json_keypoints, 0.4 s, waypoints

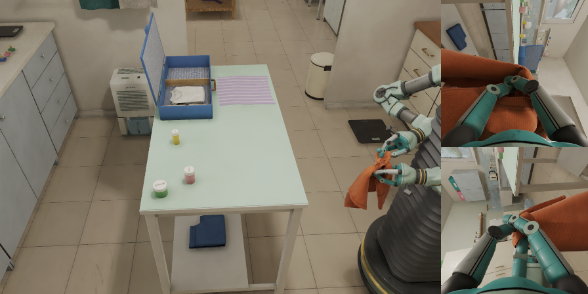R 394 -43 920, 91 35 -23, -37 41 -84, 15, tips 0 9 142, 2 -16 142, 20 9 137. L 436 12 873, 96 -28 -10, 22 46 86, 17, tips 0 -13 139, -18 -8 138, -5 15 141. Base. Camera 1054 952 1855, -2 -75 -66, -100 4 -1
{"right": {"points": [284.9, -84.5, 947.0, 400.5, -50.1, 934.4, 387.7, -35.7, 905.0], "thumb": [0.0, 8.7, 141.8], "index": [1.9, -15.7, 142.2], "middle": [20.4, 8.8, 137.5]}, "left": {"points": [320.8, 44.9, 885.0, 439.6, 20.3, 888.4, 431.4, 3.5, 856.8], "thumb": [0.0, -12.9, 139.4], "index": [-18.1, -8.4, 137.6], "middle": [-5.3, 15.3, 141.4]}, "base": [0.0, 0.0, 0.000]}

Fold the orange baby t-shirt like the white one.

{"right": {"points": [282.5, -86.9, 944.6, 405.3, -60.8, 946.8, 377.9, -31.4, 884.9], "thumb": [0.0, 27.2, 125.0], "index": [-34.0, -19.8, 109.5], "middle": [33.5, -19.2, 111.9]}, "left": {"points": [323.4, 48.6, 885.3, 446.0, 32.1, 903.3, 430.4, -0.2, 843.0], "thumb": [0.0, -28.0, 125.3], "index": [-31.5, 18.4, 113.1], "middle": [31.2, 18.5, 111.2]}, "base": [0.1, 0.0, 0.000]}
